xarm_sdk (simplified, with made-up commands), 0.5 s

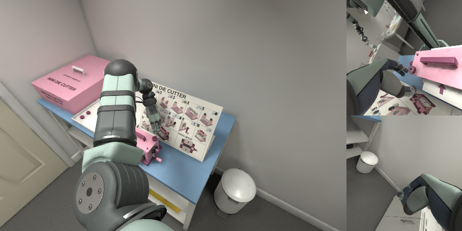R 392 -411 244, -1 0 -100, 94 35 -1, 0, tips 18 37 68, 15 38 104, 5 37 62, -9 34 56. L 315 531 154, 0 -1 -100, 18 98 -1, 38, tips 13 -14 104, 20 -65 105, 5 -65 105, -9 -34 55. Base. Head 54 46. Camera 101 67 755, 41 57 -72, 81 -58 0
right.set_servo_cartesian([392.4, -410.7, 243.9, -179.6, 0.0, 110.6])
right.set_gripper_position(0)
right.move_thumb(18.0, 36.5, 67.7)
right.move_index(14.8, 37.8, 103.8)
right.move_middle(5.1, 36.8, 62.4)
right.move_ring(-8.8, 33.9, 55.6)
left.set_servo_cartesian([315.0, 530.9, 153.6, -179.4, 0.3, 169.6])
left.set_gripper_position(403)
left.move_thumb(13.0, -14.1, 104.2)
left.move_index(19.7, -64.7, 105.4)
left.move_middle(4.8, -65.2, 104.7)
left.move_ring(-8.7, -34.1, 55.2)
base.move(0.0, 0.0, 0.0)
head.move(54.3, 45.8)

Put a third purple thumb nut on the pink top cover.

right.set_servo_cartesian([392.4, -410.8, 243.8, -179.6, 0.0, 110.6])
right.move_thumb(18.6, 36.7, 67.2)
right.move_index(14.2, 39.1, 104.1)
right.move_middle(5.1, 36.8, 62.2)
right.move_ring(-8.8, 33.9, 55.5)
left.set_servo_cartesian([322.5, 543.5, 152.1, -180.0, 0.7, 191.2])
left.set_gripper_position(401)
left.move_thumb(12.9, -13.7, 104.2)
left.move_index(19.8, -64.5, 105.4)
left.move_middle(4.8, -65.1, 104.7)
left.move_ring(-8.7, -34.1, 55.3)
head.move(54.2, 45.8)
